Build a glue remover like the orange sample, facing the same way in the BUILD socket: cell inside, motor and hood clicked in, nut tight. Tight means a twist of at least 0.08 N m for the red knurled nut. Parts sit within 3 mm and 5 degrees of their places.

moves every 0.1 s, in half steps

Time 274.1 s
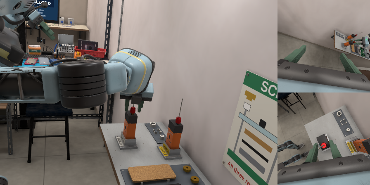C520 R503598482494589546599500512037e473546387 L399559581576564494523464409110e311583600

R498498498474444493500
R500500498478442493500
R502500496482440492500e507492550
R500500496486440492500
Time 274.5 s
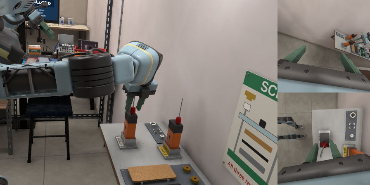C520 R503598481484595525585500553037e475544400 L399559581576564494523464409110e311583600

R500500498488440490500
R500500498488438490500
R502500498490438490500
R502500498492440490500
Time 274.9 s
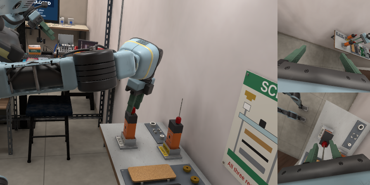C520 R503598481483598510551500586037e476544407 L399559581576564494523464409110e311583600

R502500498494440488500e498492516
R500500498496438488500
R500500500498438490500
R502502500500438490500
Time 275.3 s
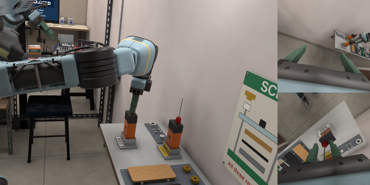C520 R503598480490600501507500600037e476543410 L399559581576564494523464409110e311583600

R502502500500438490500
R502500500500442490500
R500500500502452492500e498494492
R500500500502464494500
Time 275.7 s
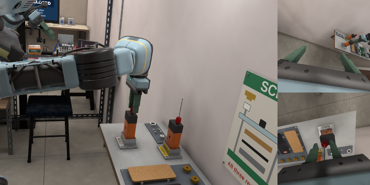C520 R503599480498600499468500595037e476543409 L399559581576564494523464409110e311583600

R500500500502480496500
hold
hold
hold
R500500504
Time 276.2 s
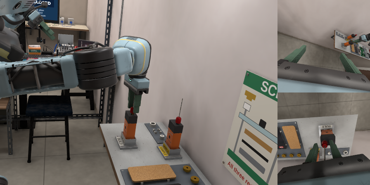C520 R503599480500600500456500590037e476543408 L399559581576564494523464409110e311583600

R498498506
hold
R500500502
R500500500500500500477
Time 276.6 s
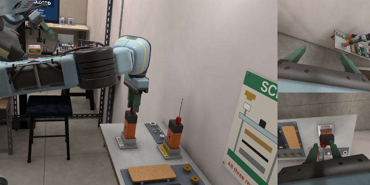C520 R503598481500600500456500590037e476543409 L399559581576564494523464409110e311583600

R500500500
hold
hold
hold
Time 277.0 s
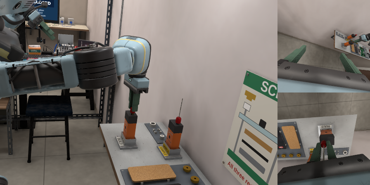C520 R503598481500600500456500590019e476543409 L399559581576564494523464409110e311583600

R500500500500500500492
hold
hold
hold
R500502500500508500500
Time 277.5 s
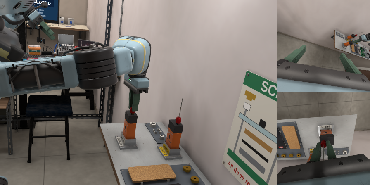C520 R503598481500600500457500590019e476543409 L399559581576564494523464409110e311583600

R500502500500546500500
R500502500500588500500
R500502500500606498500e496486502
R500502500500608498500
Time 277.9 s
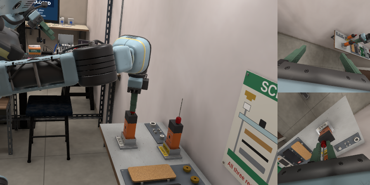C520 R503598481500600500520500598019e475542410 L399559581576564494523464409110e311583600

R500502500502608498500
R500502500502608498500e496486502
R502502500502610498500
R502502500500610498500
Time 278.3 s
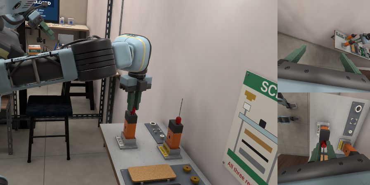C520 R503599481500600500586500551019e474539410 L399559581576564494523464409110e311583600

R500502500500610498500e494484502
R500502500502608498500
R500502500502608496500
R502502500500610496500e494482508
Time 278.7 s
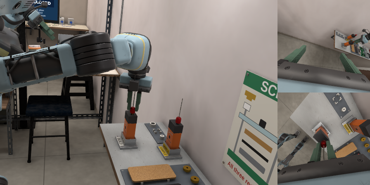C520 R503599481500600500596500471019e473536411 L399559581576564494523464409110e311583600

R502502500500610498500
R500502498500608498500
R500502498500608498500e492480506
R500502500500610498500
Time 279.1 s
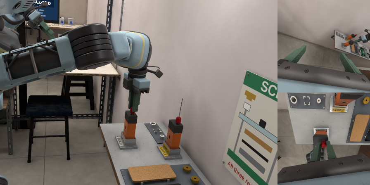C520 R503599481499600500542501409019e472532412 L399559581576564494523464409110e311583600

R500502500500610498500
R502502498500608498500e490478510
R500502498500608498500
R500502500498610498500
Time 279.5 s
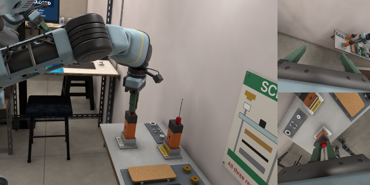C520 R503599481500600500461500408019e470527414 L399559581576564494523464409110e311583600

R500502500500610498500
R500502498500606498500
R500502498500588498500e498496502
R502500500500566498500e508516490
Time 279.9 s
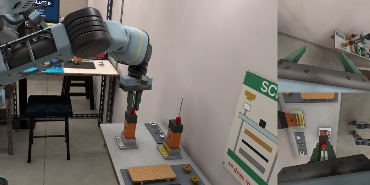C520 R503599481500600500410500456019e468524416 L399559581576564494523464409110e311583600

R502500500500536498500
R502500500500512500510
hold
hold
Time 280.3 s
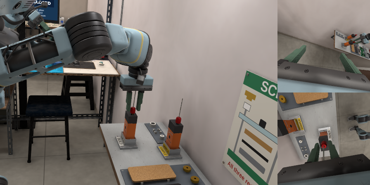C520 R503599481499600500406499466029e469526415 L399559581576564494523464409110e311583600

hold
R500500500500492500500
R498500502500454500500e516534482
R500500502500414500500e525552477
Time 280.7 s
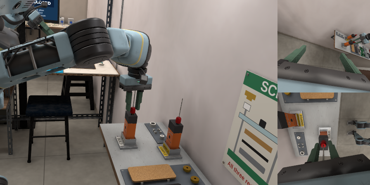C520 R503599481500600500417500444029e471529413 L399559581576564494523464409110e311583600

R502502498500396502500
R500500500500394502500
R500500502500394502500
R500500502498392502500
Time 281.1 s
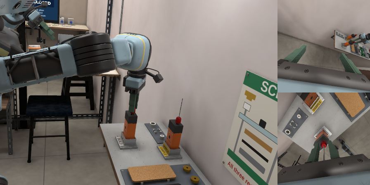C520 R503599481500600500483500401029e474536411 L399559581576564494523464409110e311583600

R500500500498392500500
R500500500500394502500e502508496
R500500500500394502500
R500500502500392502500
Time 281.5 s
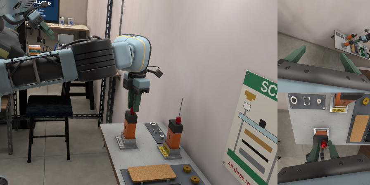C520 R503599481500600500561500421029e474539410 L399559581576564494523464409110e311583600

R500500500498392502500
R500500500498394502500
R500500500500394502500
R500500500500392502500e502508496
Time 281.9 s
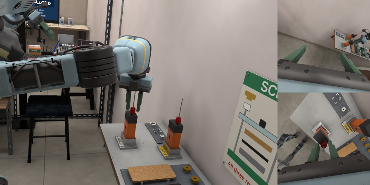C520 R503599481500600500600500490029e476543410 L399559581576564494523464409110e311583600

R500500500500392502500
R500500500498394502500
R500502500498394502500
R500500502500392502500e502508500
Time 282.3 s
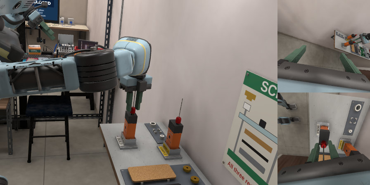C520 R503599481500600500575500566029e476545409 L399559581576564494523464409110e311583600

R500500500500392502500
R500500500500392500500
R500500500498394502500
R500500500498398502500e500502500
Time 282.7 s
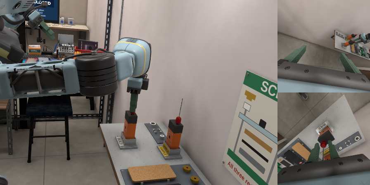C520 R503599481500600500504500600029e477547409 L399559581576564494523464409110e311583600

R500500500500416502500
R500500500500440500500
R500502500500468500500
R500500500500490500500
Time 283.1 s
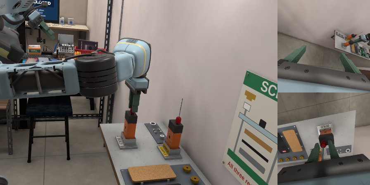C520 R503599481500600500467500594029e477547409 L399559581576564494523464409110e311583600

hold
hold
R500500500500500500485
hold
hold
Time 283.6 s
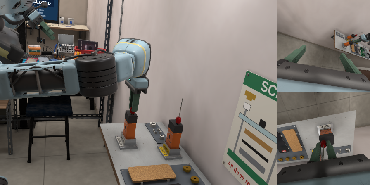C520 R503599481500600500466500594019e477547409 L399559581576564494523464409110e311583600

hold
hold
R500500500500500500492
hold
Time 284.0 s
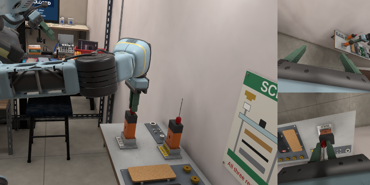C520 R503599481500600500466500594019e477547409 L399559581576564494523464409110e311583600

hold
R500500500500546500500
R500500500500592498500
R500500500500608498500e498488504
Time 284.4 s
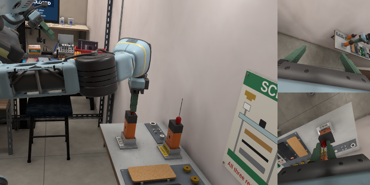C520 R503599481500600500500500600019e477547409 L399559581576564494523464409110e311583600

R500500500502610498500
R500500500502610498500
R500500500502608498500e498488502
R500500502502608498500
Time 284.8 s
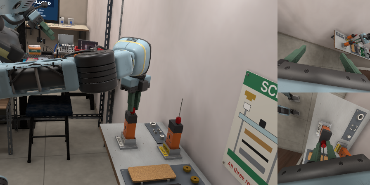C520 R503599481500600500574500568019e476545409 L399559581576564494523464409110e311583600

R500500502502610498500
R502500500502610498500
R502500500500610498500e496486502
R500500500500608498500
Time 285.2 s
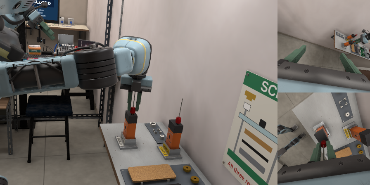C520 R503599481499600500600501501019e476543410 L399559581576564494523464409110e311583600

R500500500500608496500
R500500500500610496500e496486502
R502500500500610498500
R502500498500608498500e494482504
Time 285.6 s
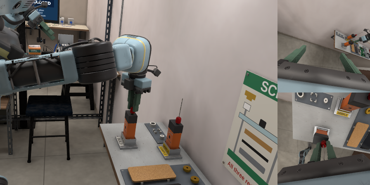C520 R503599481499600500560500420019e475540410 L399559581576564494523464409110e311583600

R500500498500608496500
R500500500500610496500
R500500500500610498500
R500500500500610498500e494482506
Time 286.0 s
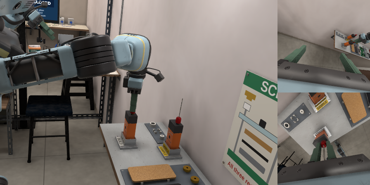C520 R503599481500600500491500400019e474537411 L399559581576564494523464409110e311583600

R500500500500608498500
R500500500502608498500
R500500498502606498500e492480504
R502500500500590498500
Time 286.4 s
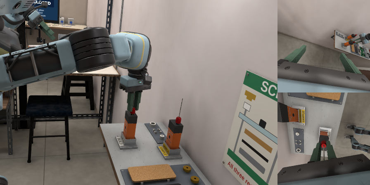C520 R503599481500600500415500447019e472533412 L399559581576564494523464409110e311583600

R502500500500566498500
R500500500500536498500
R500500500500512500510
hold
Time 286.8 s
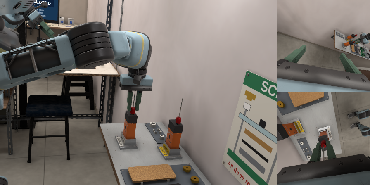C520 R503599481500600500403500476019e472531413 L399559581576564494523464409110e311583600

hold
hold
R500500500500492500500
R500500500500454500500
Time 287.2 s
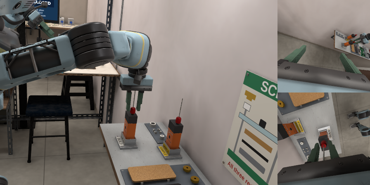C520 R503599481500600500403499476029e472531413 L399559581576564494523464409110e311583600

R500500500500414500500
R500500500500396502500
R500500500500394502500
R500500500500394502500
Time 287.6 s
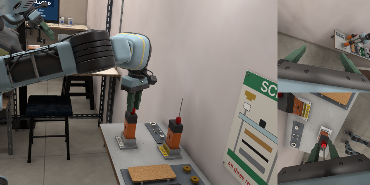C520 R503599481500600500445500417029e473535411 L399559581576564494523464409110e311583600

R500500500498392502500e504512498
R500500500498392502500
R500500500500394502500
R500500500500394502500
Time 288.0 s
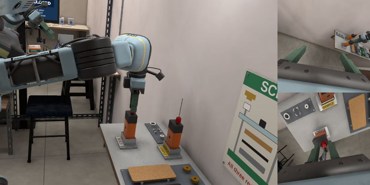C520 R503599481500600500513500401029e474539410 L399559581576564494523464409110e311583600

R500500500500392500500e504510498
R500500500500392500500
R500500502498394502500
R500500500498394502500
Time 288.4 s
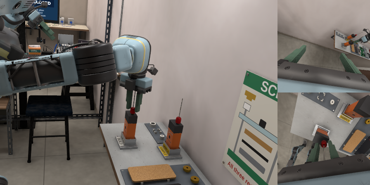C520 R503599481500600500587500451029e475541410 L399559581576564494523464409110e311583600

R500500500500392502500e502506498
R500500500500392502500
R500498502498394502500
R500500500498394502500
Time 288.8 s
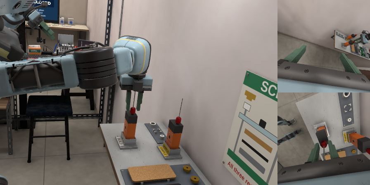C520 R503599481500600500595500530029e476543410 L399559581576564494523464409110e311583600

R500502500500392502500
R500500500500392502500
R500500500498392502500e500506498
R500500500498394500500
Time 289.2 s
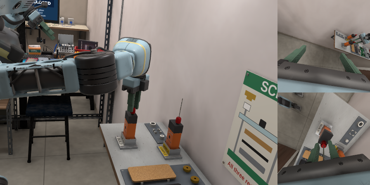C520 R503599481500600500543500590029e476546409 L399559581576564494523464409110e311583600

R500500502500398500500
R500500500500416502500
R500500500498438502500
R500500500498468500500
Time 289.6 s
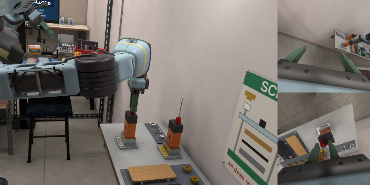C520 R503599481500600500481500598029e477548409 L399559581576564494523464409110e311583600

R500500500500490500500
hold
hold
R500500500500500500485
